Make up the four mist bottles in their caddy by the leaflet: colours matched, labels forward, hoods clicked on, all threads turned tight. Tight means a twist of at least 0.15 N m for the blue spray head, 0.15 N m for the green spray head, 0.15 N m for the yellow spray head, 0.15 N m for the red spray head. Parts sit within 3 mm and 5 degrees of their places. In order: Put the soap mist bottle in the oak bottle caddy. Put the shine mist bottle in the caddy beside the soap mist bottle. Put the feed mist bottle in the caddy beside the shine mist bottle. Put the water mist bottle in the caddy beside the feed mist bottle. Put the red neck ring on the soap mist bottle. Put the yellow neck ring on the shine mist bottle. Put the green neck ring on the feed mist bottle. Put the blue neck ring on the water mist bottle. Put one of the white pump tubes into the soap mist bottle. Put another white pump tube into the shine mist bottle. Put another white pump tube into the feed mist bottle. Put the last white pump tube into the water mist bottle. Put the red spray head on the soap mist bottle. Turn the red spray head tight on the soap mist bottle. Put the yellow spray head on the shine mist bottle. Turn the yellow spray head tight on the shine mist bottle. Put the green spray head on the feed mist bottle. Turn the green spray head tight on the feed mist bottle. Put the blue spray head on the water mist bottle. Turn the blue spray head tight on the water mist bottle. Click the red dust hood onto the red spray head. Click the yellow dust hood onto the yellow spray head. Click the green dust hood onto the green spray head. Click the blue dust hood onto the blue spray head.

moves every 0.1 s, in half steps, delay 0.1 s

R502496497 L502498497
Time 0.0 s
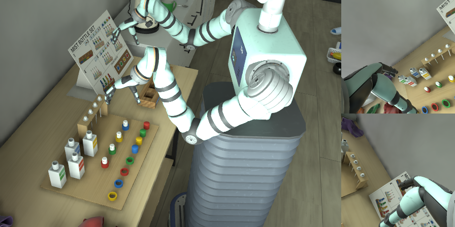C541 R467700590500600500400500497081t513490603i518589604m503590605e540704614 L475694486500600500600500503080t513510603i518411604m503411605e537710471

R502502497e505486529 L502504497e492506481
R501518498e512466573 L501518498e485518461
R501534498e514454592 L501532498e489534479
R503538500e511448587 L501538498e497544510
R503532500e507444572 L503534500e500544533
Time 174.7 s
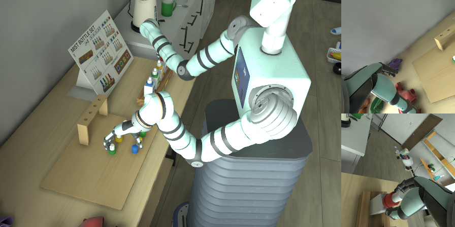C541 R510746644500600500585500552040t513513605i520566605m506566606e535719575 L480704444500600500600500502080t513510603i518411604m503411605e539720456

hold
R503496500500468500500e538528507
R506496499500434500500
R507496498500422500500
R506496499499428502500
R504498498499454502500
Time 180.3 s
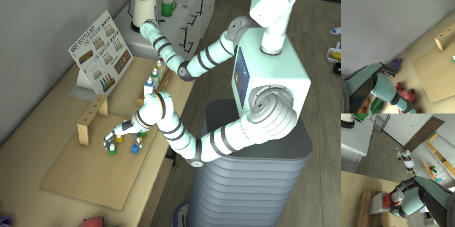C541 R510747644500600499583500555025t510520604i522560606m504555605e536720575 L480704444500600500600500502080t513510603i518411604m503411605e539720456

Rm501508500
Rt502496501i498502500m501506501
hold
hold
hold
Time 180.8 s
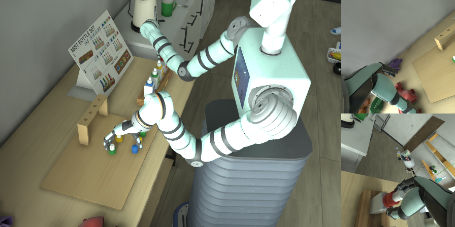C541 R510747644500600499583500555039t512514605i520565606m505565605e536720575 L480704444500600500600500502080t513510603i518411604m503411605e539720457

Rt500501500
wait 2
R503496500502470501500e537524508
R502496501502438501500
R503496502500428500500
R504494501500432500500
R501496498500456500500
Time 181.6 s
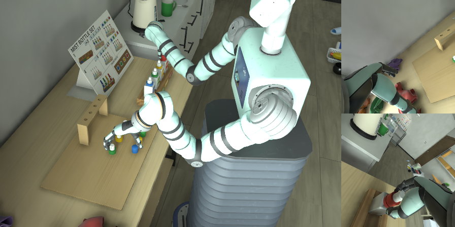C541 R510746645500600500553500585038t512514605i520565606m505565605e551729578 L480704444500600500600500502080t513510603i518411604m503411605e539720456

hold
hold
hold
Rt500503500i500497500m500497500
Rt500505500i500494500m500495500
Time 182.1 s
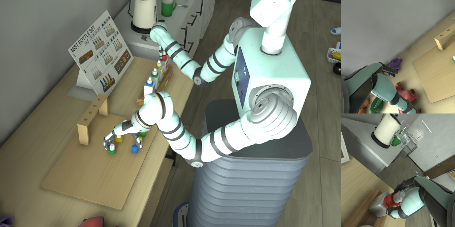C541 R509747645501600500542500591038t512514605i520565606m505565605e553730579 L480704444500600500600500502080t513510603i518411604m503411605e539720456

Rt500506500m500495500
Rt500505500i500494500m500495500
Rt500505500i500494500m501495500
Rt500501500i500499500m501495500
Rm500494500
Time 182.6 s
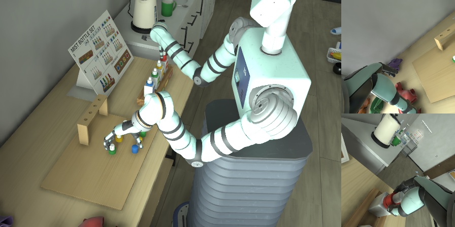C541 R510746645500600500542500591026t512519605i520558606m505558606e553730579 L480704444500600500600500502080t513510603i518411604m503411605e539720456

Rt501511497i499493498m500496498
Rt502521494i499488497m499492496
Rt502522493
R501496498500502500500m499491496
R501496498500520500500e481492498
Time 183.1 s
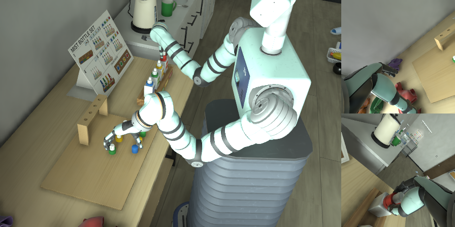C541 R510747645500600500542500591023t513521604i521557605m505556605e553730579 L480704444500600500600500502080t513510603i518411604m503411605e539720456

R502496497500538500500t502520494i498489497
R502496497500544500500t502521494
R502496497500542500500t505523492i498488496m500488495
R502496497500526500500t507526491i497487496m500486495
Rt509527490i497487496m500485494
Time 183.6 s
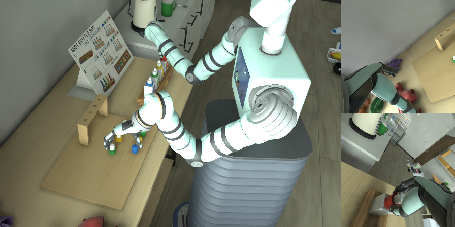C541 R509747645500600499569500573022t508522604i521555605m505558605e543725576 L480704444500600500600500502080t513510603i518411604m503411605e539720456

Rt510527490
hold
R502496497502504501500t511527490
R501496498500516500500
R501496498500524500500
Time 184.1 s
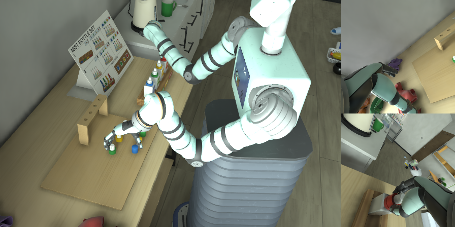C541 R510747645500600500571500570022t508522604i521555605m506558605e541724576 L480704444500600500600500502080t513510603i518411604m503411605e539720456

R502496497500518500500
Rt513527490i497487496
hold
hold
Rt507514496i499493498m499492497
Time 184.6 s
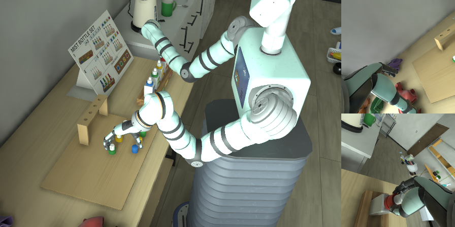C541 R510747645500600500578500563022t508522604i521555605m507558605e539722576 L480704444500600500600500502080t513510603i518411604m503411605e539720456

Rt499500500i500499500m500499500
Rt499499500i500501500m500501500
Rt500499500i500502500m500502500
Rt501499500i500503500m500502500
Rt501498500i500503500m500502500
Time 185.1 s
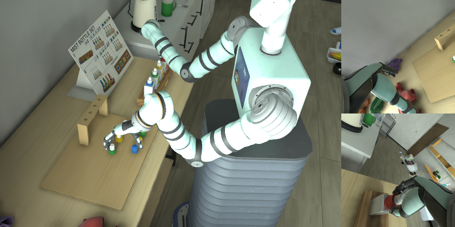C541 R510746645500600500578500562026t507520604i521557605m507560606e539722576 L480704444500600500600500502080t513510603i518411604m503411605e539720456

Rt502491500i500509500m500508500
Rt503492500i499509500m499508500
Rt504494500i499507500m499505500
hold
hold
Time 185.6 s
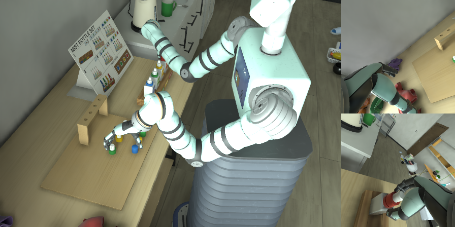C541 R510747645500600500578500562043t512512604i520567605m506567606e539722576 L480704444500600500600500502080t513510603i518411604m503411605e539720456

Rt501500500
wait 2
Rt501503500i500498500m500498499
R501494498t501510499i499495499m500495498
R501492498t501504500i500498500m500498500
R503488500500494500500t500499500
R503470500500458500500e537522511
R501450496502420501500e569538519
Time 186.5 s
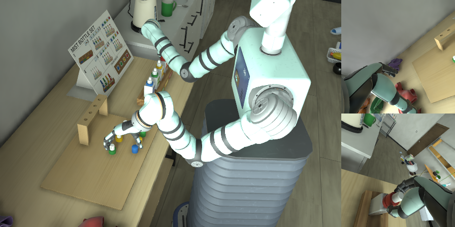C541 R509745645500600500574500567036t513516604i520565605m506565605e542724577 L480704444500600500600500502080t513510603i518411604m503411605e539720456

R498444480500404503500e576538519
R489444459500400500500e570530514
R475458425500398500500e561526500
R464476393498398499500e555524487
R458488378498398499500e553520488
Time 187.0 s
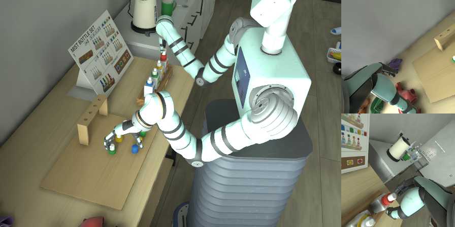C541 R505732633500600501492499600038t513514604i520565605m506565605e561733578 L480704444500600500600500502080t513510603i518411604m503411605e539720456

R455494376499402502500e547514499
R458500376497416500500e537506511
R458504376497432500500e520502510
R458508376497452500500e499502489
R458510376496466502500e484502478
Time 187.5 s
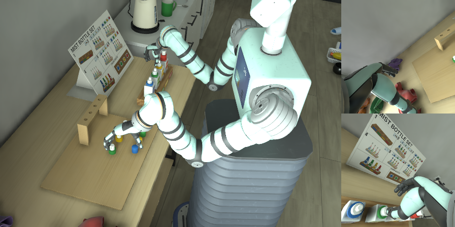C541 R493733599500600502424499565038t513514604i520565605m506565605e568735578 L480704444500600500600500502080t513510603i518411604m503411605e539720456

R455512376496470502500e479498494
R456516377497470500500e474494495
R458518378497470500500e469494481
R459520377497470500500e467494477
R459526377497472500500e463492479
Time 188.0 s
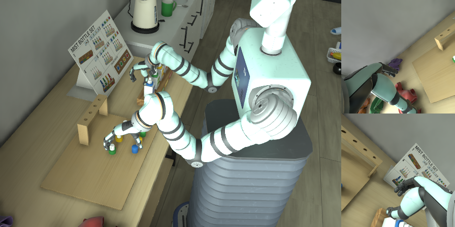C541 R481738566500600501409500542038t513514604i520565605m506565605e561734574 L480704444500600500600500502080t513510603i518411604m503411605e539720456

R458530378497472500500e457486490
R458534381499470502500e455484493
R459542387499470502500e456482488
R463554398497470500500e460484489
R471560414497472500500e467484494
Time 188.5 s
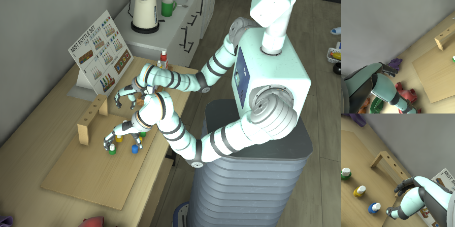C541 R469749534500600501401500515038t513514604i520565605m506565605e549730569 L480704444500600500600500502080t513510603i518411604m503411605e539720456

R483556444496472502500
R493544474496472502500
R499524492499482502500
hold
hold
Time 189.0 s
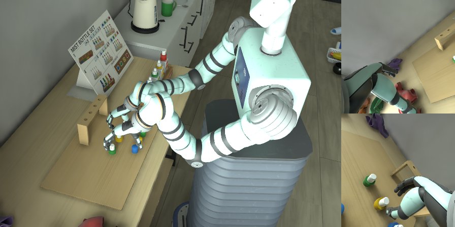C541 R466760524500600501400500495038t513514604i520565605m506565605e546728572 L480704444500600500600500502080t513510603i518411604m503411605e539720456

hold
R501522493
R503548487
R503554490
R502548497
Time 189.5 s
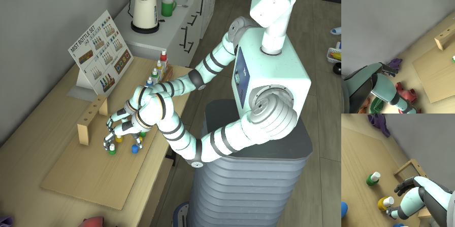C541 R466768522500600501400500495038t513514604i520565605m506565605e547728571 L480704444500600500600500502080t513510603i518411604m503411605e539720456

R503528500
hold
hold
hold
Rt500504500i500495500m500495500
hold
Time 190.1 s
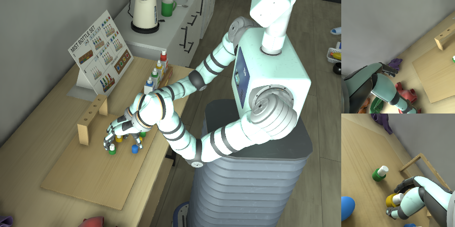C541 R466773522500600500400500495037t513514604i520564605m506564605e547728570 L480704444500600500600500502080t513510603i518411604m503411605e539720456

Rt500504500i500495500m500495500
Rt500504500i500494500m500494500
Ri500495500m500495500
Rt500503500i500494500m500494500
Rt500499500i500499499m500499499
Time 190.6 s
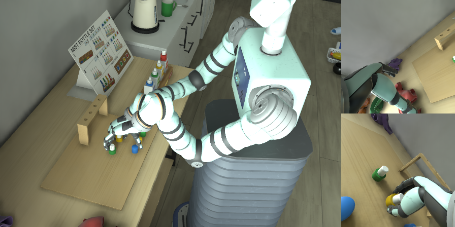C541 R466773522500600500400500495026t513518604i520556606m506557606e547728570 L480704444500600500600500502080t513510603i518411604m503411605e539720456

Rt500506499i499497499m500497498
Rt501513497i499495498m499495497
Rt502518496i499493499m499493498
R502484501500496500500i499493498
R502460501500490500500t501516496i499492498m500492498
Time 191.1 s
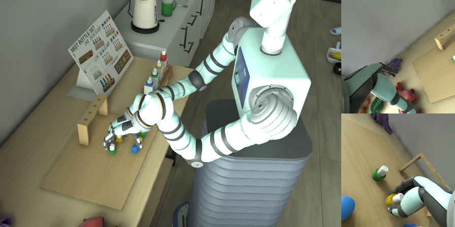C541 R466772522500600500400500493023t513520604i520556605m505556605e547728571 L480704444500600500600500502080t513510603i518411604m503411605e539720456

R507440513500480500500e492488537
R515428539500470500500e497480569
R525426568498460499500
R535432591498454499500
R540438605500452500500
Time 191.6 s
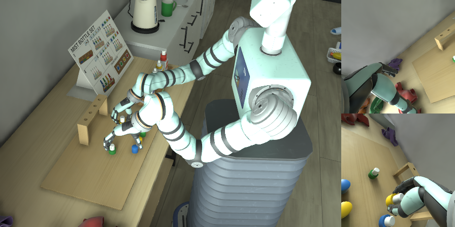C541 R471755535499600500407499464023t513520604i521556605m505556605e549722591 L480704444500600500600500502080t513510603i518411604m503411605e539720456

R540442608501450498500
R542446609500450497500
R542448612500450497500e541428593
R542450612500450497500e544432577
R542454612500452497500e542434563
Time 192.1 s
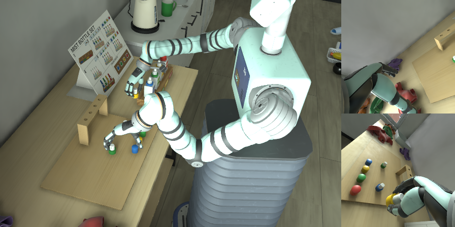C541 R482741566499600500434500425023t513520604i521556605m505556605e559704619 L480704444500600500600500502080t513510603i518411604m503411605e539720456

R543458614500452497500e539438551
R544460616498450499500e533444539
R543464614500450500500e525450530
R544466616501450498500e516454522
R546474617501450498500
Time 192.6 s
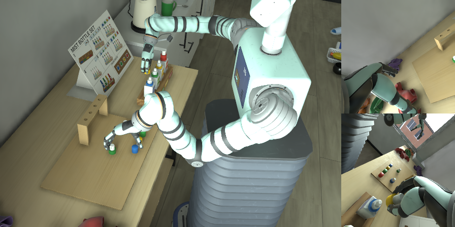C541 R493731597499600500475499403023t513520604i521556605m505556605e568690629 L480704444500600500600500502080t513510603i518411604m503411605e539720456

R545482618501452498500
R542498612502454497500
R539516599501456498500
R531530575501464498500
R516538538504476498500
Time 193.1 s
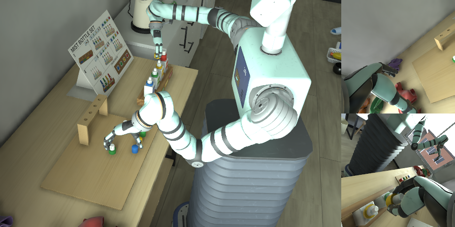C541 R503733625499600498516499401023t513520604i521556605m505556605e566684631 L480704444500600500600500502080t513510603i518411604m503411605e539720456

R507530513504486498500
R504512501
hold
hold
R503498500
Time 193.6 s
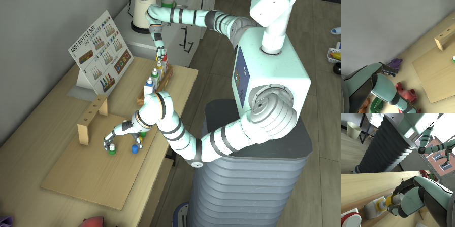C541 R504738627500600500522500402023t513520604i521556605m505556605e565686630 L480704444500600500600500502080t513510603i518411604m503411605e539720456

R503500500
R503504500
R504506498
R504506498
R504508498
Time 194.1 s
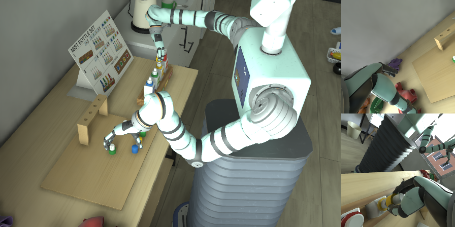C541 R504740627500600500522500402023t513520604i521556605m505556605e565687629 L480704444500600500600500502080t513510603i518411604m503411605e539720456

R505508497
R504508498
R504508498
R502506497
R501506498
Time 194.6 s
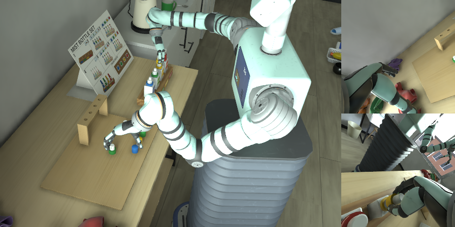C541 R505743627500600500522500402023t513520604i521556605m505556605e565689629 L480704444500600500600500502080t513510603i518411604m503411605e539720456

R501508498
R502508497
R504504498
R503500500
hold
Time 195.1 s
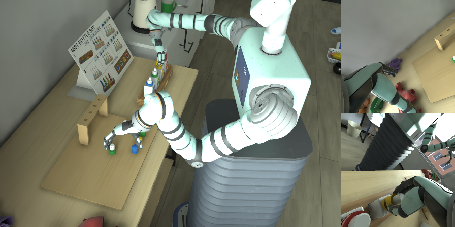C541 R505745627500600500522500402023t513520604i521556605m505556605e564690628 L480704444500600500600500502080t513510603i518411604m503411605e539720456

hold
R502500497500544500500t500515496
R502500497500590500500
R504500498500604500500e592512509
R504500498499606502500
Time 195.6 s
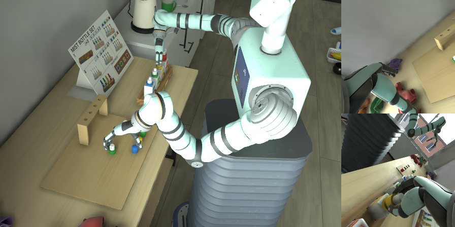C541 R505745627501600500470501405023t511520604i521555605m505556605e577691630 L480704444500600500600500502080t513510603i518411604m503411605e539720456

R502500497500606503500
R500502497502606501500
R501502498500606500500
R502502497499606502500t504515496i498492498e554480502
R501502496500606503500e538504494
